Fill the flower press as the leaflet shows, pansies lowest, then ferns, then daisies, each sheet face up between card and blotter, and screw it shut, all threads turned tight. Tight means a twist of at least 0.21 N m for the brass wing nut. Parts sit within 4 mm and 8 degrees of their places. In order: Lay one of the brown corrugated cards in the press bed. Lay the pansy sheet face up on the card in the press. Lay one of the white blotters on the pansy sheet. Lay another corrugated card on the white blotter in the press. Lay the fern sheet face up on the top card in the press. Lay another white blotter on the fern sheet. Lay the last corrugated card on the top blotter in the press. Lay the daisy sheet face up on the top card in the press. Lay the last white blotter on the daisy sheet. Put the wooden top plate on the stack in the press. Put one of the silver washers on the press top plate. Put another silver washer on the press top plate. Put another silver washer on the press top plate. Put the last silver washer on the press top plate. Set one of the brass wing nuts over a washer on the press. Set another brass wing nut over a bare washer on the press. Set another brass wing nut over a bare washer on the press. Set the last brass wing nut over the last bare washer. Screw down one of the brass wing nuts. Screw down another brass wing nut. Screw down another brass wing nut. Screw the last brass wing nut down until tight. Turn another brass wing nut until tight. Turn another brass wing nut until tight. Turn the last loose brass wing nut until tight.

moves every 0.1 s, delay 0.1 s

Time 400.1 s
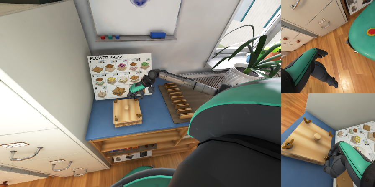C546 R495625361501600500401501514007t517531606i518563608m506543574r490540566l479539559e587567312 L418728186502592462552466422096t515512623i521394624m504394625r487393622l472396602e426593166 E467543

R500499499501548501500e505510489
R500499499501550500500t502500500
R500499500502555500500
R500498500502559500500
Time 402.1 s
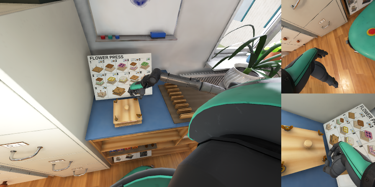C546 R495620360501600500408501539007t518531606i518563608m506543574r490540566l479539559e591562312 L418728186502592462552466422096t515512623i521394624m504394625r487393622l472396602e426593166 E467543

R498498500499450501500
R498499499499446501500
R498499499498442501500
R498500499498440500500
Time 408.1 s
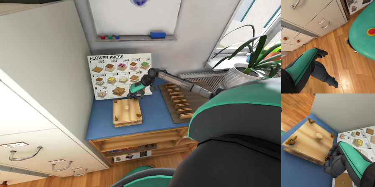C546 R495625361501600500400501504008t517531606i518563608m506543574r490540566l479539559e585572311 L418728186502592462552466422096t515512623i521394624m504394625r487393622l472396602e426593166 E467543

R500500499501552500500e507515481
R500499499501553500500
R500499499501556500500t502501500
R500499500502559500500
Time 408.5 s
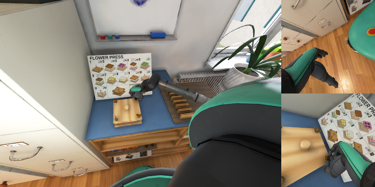C546 R496625360500600499428501569007t517531606i518563608m506543574r490540566l479539559e588578303 L418728186502592462552466422096t515512623i521394624m504394625r487393622l472396602e426593166 E467543

R500499500502561499500
R500498500501561499500
R499498499501561499500
R499496499501551499500
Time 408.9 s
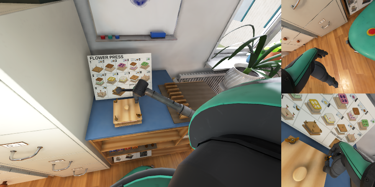C546 R496625360499600499502501600008t518531607i518563608m506543574r490540566l479539559e572592298 L418728186502592461552466422096t515512623i521394624m504394625r487393622l472396602e426593166 E467543

R498487499501523498500
R499482500500492499500
R501486502500464500500e537486506
R502495502500448500500t500501500e554478505
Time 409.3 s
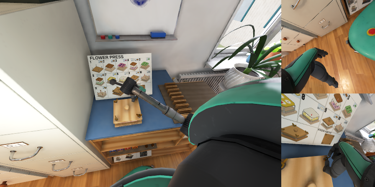C546 R496621360499600500537500593007t518531607i518563608m506543574r490540566l479539559e561596298 L418728186502592461552466422096t515512623i521394624m504394625r487393622l472396602e427593166 E467543

R501499501500441500500t499500500e557471504
R499499500499440500500
R498499500499440501500t499499500
R499499500499441501500
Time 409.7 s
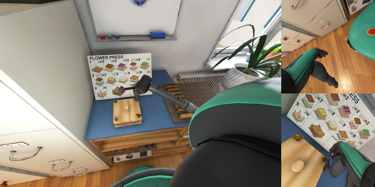C546 R496620360501600500462501593007t518532607i518563608m506543574r490540566l479539559e581586300 L418728186502592462552466422096t515512623i521394624m504394625r487393622l472396602e426593166 E467543

R499499501499442502500
R499498501499442502500e506465526
R499498502499443502500e493473528
R500498503499444501500
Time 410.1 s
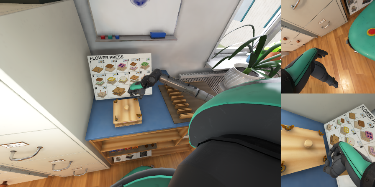C546 R495621360501600500406501535007t517531607i518563608m506543574r490540566l479539559e588572308 L418728186502592462552466422096t515512623i521394624m504394625r487393622l472396602e426593166 E467543

R499499501498442501500
R498499499498440501500
R498498499498440501500
R498499499498440501500e446493525
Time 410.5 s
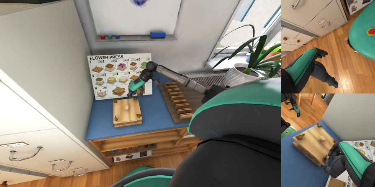C546 R495620361500600501410501457007t517531607i518563608m506543574r490540566l479539559e576571317 L418728186502592461552466422096t515512623i521394624m504394625r487393622l472396602e426593166 E467543

R499499499499440500500
R499498499499444500500
R499498499499463499500
R500498499
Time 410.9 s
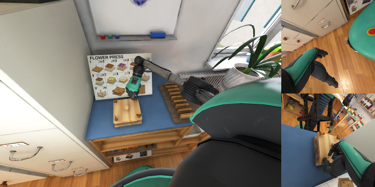C546 R495620360498600500469500405007t517531607i518563608m506543574r490540566l479539559e556568325 L418728186502592461552466422096t515512623i521394624m504394625r487393622l472396602e426593166 E467543

R501499500500497499500
hold
hold
hold
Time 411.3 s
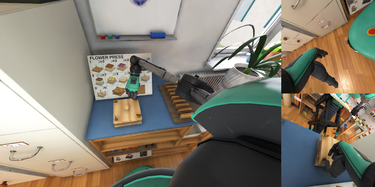C546 R495620360499600500482500402007t517531607i518563608m506543574r490540566l479539559e552567326 L418728186502592461552466422096t515512623i521394624m504394625r487393622l472396602e426593166 E467543

hold
hold
R499500499
hold
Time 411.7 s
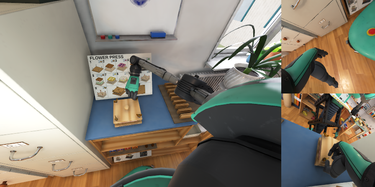C546 R495620360499600500482500402007t517531607i518563608m506543574r490540566l479539559e552567326 L418728186502592461552466422096t515512623i521394624m504394625r487393622l472396602e426593166 E467543

hold
hold
R501509500500508500500
R501517500500518500500
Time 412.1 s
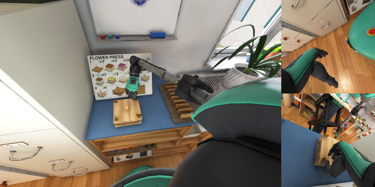C546 R494620360499600500482500402007t517531607i518563608m506543574r490540566l479539559e552567326 L418728186502592461552466422096t515512623i521394624m504394625r487393622l472396602e426593166 E467543

R501515500501533499500
R500506501501545500500e541508487
R502501501501552500500
R502499501501554500500
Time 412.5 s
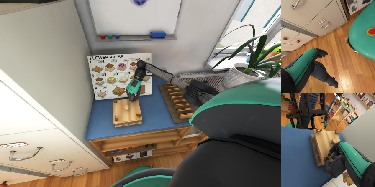C546 R494625360500600500437500422008t517531607i518563608m506543574r490540566l479539559e561571323 L418728186502592461552466422096t515512623i521394624m504394625r487393622l472396602e426593166 E467543

R501499500501554500500
R501500500501554501500
R501500500501553501500t502500500
R501500499501552501500
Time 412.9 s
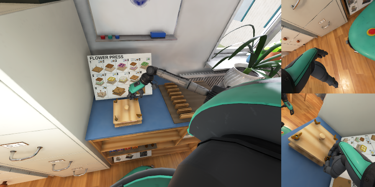C546 R495625360501600500401501487008t516531607i518563608m506543574r490540566l479539559e580571315 L418728186502592462552466422096t515512623i521394624m504394625r487393622l472396602e426593166 E467543

R500499498501551501500e521506479
R500500498501552501500t502501499e507527472
R500500498501554500500
R501499499501555500500e486535478
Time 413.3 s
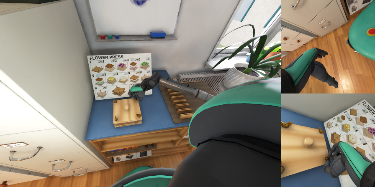C546 R495625360500600499417500556008t517531606i518563608m506543574r490540566l479539559e589573306 L418728186502592461552466422096t515512623i521394624m504394625r487393622l472396602e426593166 E467543

R500499499502555499500
R499499499502555499500
R499499499501555499500
R499497499501551499500
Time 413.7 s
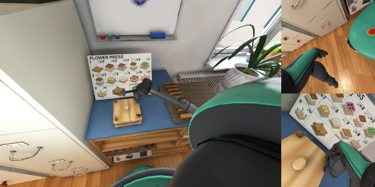C546 R496625360499600499478500598007t517531606i518563608m506543574r490540566l479539559e580587299 L418728186502592462552466422096t515512623i521394624m504394625r487393622l472396602e426593166 E467543

R499490499501528499500t502501500
R499482500501502499500
R500484501500491499500
R500492501
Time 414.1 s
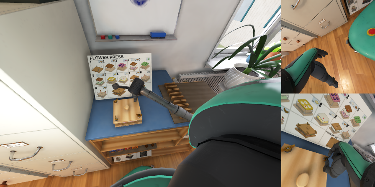C546 R496621360499600500507500600007t519531606i518563608m506543574r490540566l479539559e569594298 L418728186502592461552466422096t515512623i521394624m504394625r487393622l472396602e426593166 E467543

Rt499500500
hold
hold
hold
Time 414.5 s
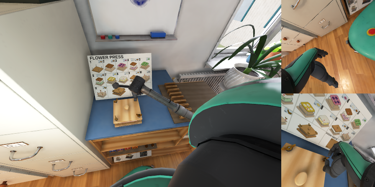C546 R496620360500600500505500600007t518532606i518563608m506543574r490540566l479539559e570593299 L418728186502592461552466422096t515512623i521394624m504394625r487393622l472396602e426593166 E467543

hold
hold
hold
hold
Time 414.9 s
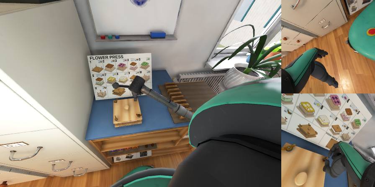C546 R495620360500600500505500600007t518532606i518563608m506543574r490540566l479539559e570593299 L418728186502592461552466422096t515512623i521394624m504394625r487393622l472396602e426593166 E467543

hold
hold
hold
hold
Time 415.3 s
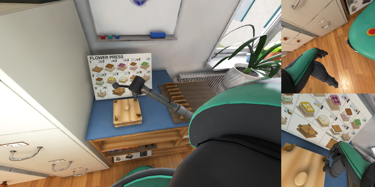C546 R495620360500600500505500600007t518532606i518563608m506543574r490540566l479539559e570593299 L418728186502592461552466422096t515512623i521394624m504394625r487393622l472396602e426593166 E467543

hold
R501499498500495500500
R501499496500490500500
R502499493500485500500e520491500
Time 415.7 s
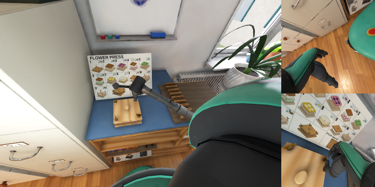C546 R496620360500600500500500600007t518532606i518563608m506543574r490540566l479539559e571593298 L418728186502592461552466422096t515512623i521394624m504394625r487393622l472396602e426593166 E467543

R502499492500482500500e523488500
R502499491500480500500
R501499491500480501500
R502499491500480501500
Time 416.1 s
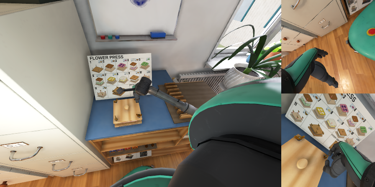C546 R496620356500600500475500597007t518532606i518563608m506543574r490540566l479539559e579589298 L418728186502592461552466422096t515512623i521394624m504394625r487393622l472396602e426593166 E467543

R502498491500479500500
R502499492499479500500
R502499492499480500500
R502499492500480501500
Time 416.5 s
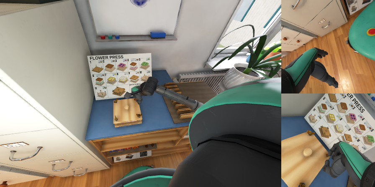C546 R497619353500600500448500586007t518532606i518563608m506543574r490540566l479539559e587583298 L418728186502592462552466422096t515512623i521394624m504394625r487393622l472396602e426593166 E467543

R502499491500480501500
R501499491499480500500
R501498491499480500500
R502498492500480500500
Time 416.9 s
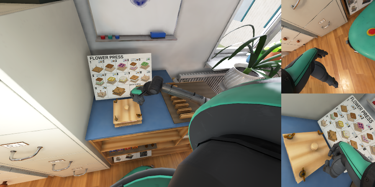C546 R497619349500600500426500568007t518532606i518563608m506543574r490540566l479539559e593576299 L418728186502592462552466422096t515512623i521394624m504394625r487393622l472396602e426593166 E467543

R502499491500480500500
R502499491499480500500
R502499491499480501500
R502499492499480501500
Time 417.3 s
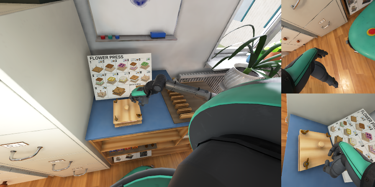C546 R498618345500600500410500544007t518532606i518563608m506543574r490540566l479539559e597569301 L418728186502592461552466422096t515512623i521394624m504394625r487393622l472396602e426593166 E467543

R501499491499479500500
R501499491500479500500
R501499491500480500500
R502499491499480500500
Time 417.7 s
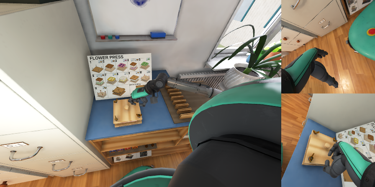C546 R499618341500600501401500517007t518532606i518563608m506543574r490540566l479539559e599565303 L418728186502592461552466422096t515512623i521394624m504394625r487393622l472396602e426593166 E467543

R502499491499480500500
R502498491500480500500
R502499491500480500500
R502499491499480500500
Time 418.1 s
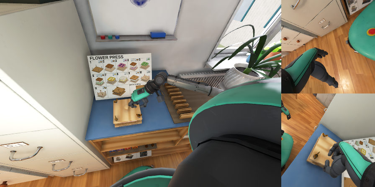C546 R500618338500600501401500488007t518532606i518563608m506543574r490540566l479539559e598565304 L418728186502592461552466422096t515512623i521394624m504394625r487393622l472396602e426593166 E467543

R501499491499479500500
R501498491500479500500
R501499491500480500500
R502499491499480500500
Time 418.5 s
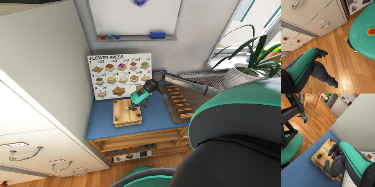C546 R500617334499600500408500460007t518531606i518563608m506543574r490540566l479539559e595567305 L418728186502592461552466422096t515512623i521394624m504394625r487393622l472396602e426593166 E467543

R502499491499480500500
R501499491500480500500
R501500492500481499500
R501504493499484499500
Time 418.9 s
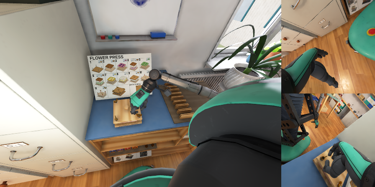C546 R501617330499600500423500436007t518531606i518563608m506543574r490540566l479539559e591570307 L418728186502592461552466422096t515512623i521394624m504394625r487393622l472396602e426593166 E467543

R501507494499488500500
R501506497500493500500
hold
hold
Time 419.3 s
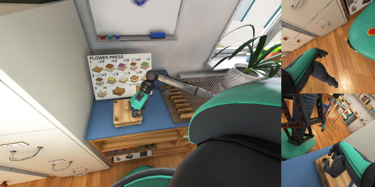C546 R501619329500600500434500425007t518531606i518563608m506543574r490540566l479539559e587572309 L418728186502592461552466422096t515512623i521394624m504394625r487393622l472396602e426593166 E467543

R500500500
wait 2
R498510500500508500500
R497518500500518500500
R499515500500532500500
R500505501501543500500
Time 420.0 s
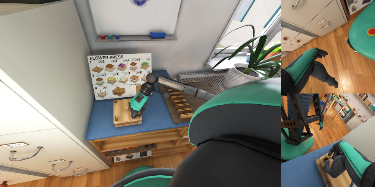C546 R501623329500600500425500433007t518532606i518563608m506543574r490540566l479539559e589572307 L418728186502592461552466422096t515512623i521394624m504394625r487393622l472396602e426593166 E467543

R501500500501550500500
R501500499501551500500
R500500498501550501500e520489481
R499499498501549501500e511514472
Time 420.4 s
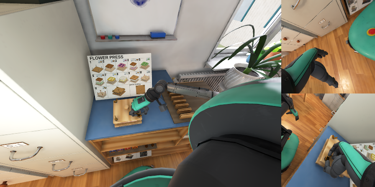C546 R501625329501600500400501492007t517531606i518563608m506543574r490540566l479539559e600563301 L418728186502592462552466422096t515512623i521394624m504394625r487393622l472396602e426593166 E467543

R500499499501550501500t501500500
R500499500501551500500e491547460
R500499499502552500500
R500499499501552500500
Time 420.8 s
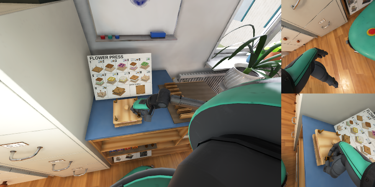C546 R501625329500600499418500557007t517531607i518563608m506543574r490540566l479539559e602573288 L418728186502592461552466422096t515512623i521394624m504394625r487393622l472396602e426593166 E467543

R500498499501552499500
R500498499501552499500
R499499499501552499500
R499498499501549499500t502500499e443533489
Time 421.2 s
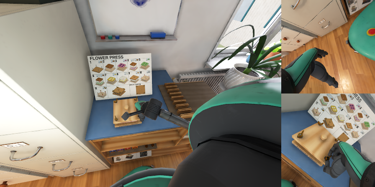C546 R502624329499600499476500597008t517531607i518563608m506543574r490540566l479539559e587594275 L418728186502592462552466422096t515512623i521394624m504394625r487393622l472396602e426593166 E467543

R499490499501527499500
R499482500500499499500
R500485502500470499500t501501499
R500493502499451500500
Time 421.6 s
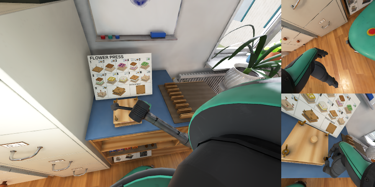C546 R502621329499600500514500599008t518530606i518563608m506543574r490540566l479539559e574601273 L418728186502592461552466422096t515512623i521394624m504394625r487393622l472396602e427593166 E467543

R500499501499442500500t499500500e560456519
R499499500499440501500t499500501
R499499500499440501500
R498500500499440501500
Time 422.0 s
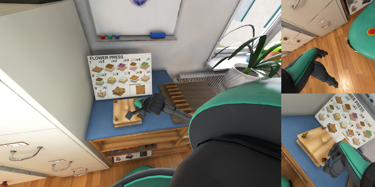C546 R501620329501600500443501582007t518531606i518563608m506543574r490540566l479539559e594586281 L418728186502592462552466422096t515512623i521394624m504394625r487393622l472396602e426593166 E467543

R498499500499441501500e517448540
R499498501499443502500
R500498502499443502500
R499499502498442501500
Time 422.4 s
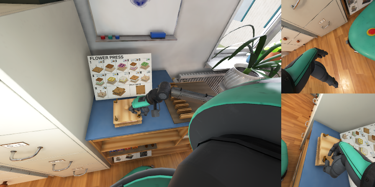C546 R501620328501600500401501514007t518531607i518563608m506543574r490540566l479539559e602566296 L418728186502592462552466422096t515512623i521394624m504394625r487393622l472396602e427593166 E467543

R498499501498440501500
R498498499498439501500
R499499499498440501500
R499499499498440500500
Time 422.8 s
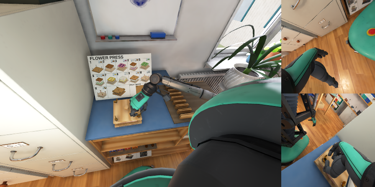C546 R500620329500600501422500437007t518531607i518563608m506543574r490540566l479539559e590572306 L418728186502592461552466422096t515512623i521394624m504394625r487393622l472396602e426593166 E467543

R499499499499439500500e452506527
R499499499499441500500
R500506500500465499500e475498514
R500515500500496499500
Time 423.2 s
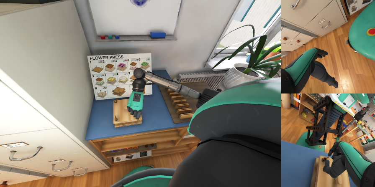C546 R500620329499600500494500400007t518531607i518563608m506543574r490540566l479539559e572575316 L418728186502592461552466422096t515512623i521394624m504394625r487393622l472396602e426593166 E467543

R501515500500527499500
R502508500500547500500
R501501501501557500500
R501500501501559500500
